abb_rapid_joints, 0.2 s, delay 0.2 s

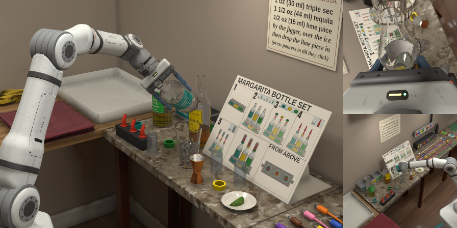R joints -42 26 83 -49 65 -13, 625 297 247, 60 -38 -70, -71 13 -69, 77. Torso joints 398. Base. Camera 23 -1228 865, 33 86 -38, 93 -36 0
MoveAbsJ [-41.6,26.5,82.5,-48.9,65.4,-12.5], vmax, fine, tool0;
g_MoveTo 77.5;
Set_torso [397.6];
Set_base [0.0,0.0,0.0];

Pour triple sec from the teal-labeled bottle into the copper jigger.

MoveAbsJ [-35.6,26.8,79.4,-38.8,73.2,2.6], vmax, fine, tool0;
g_MoveTo 67.5;
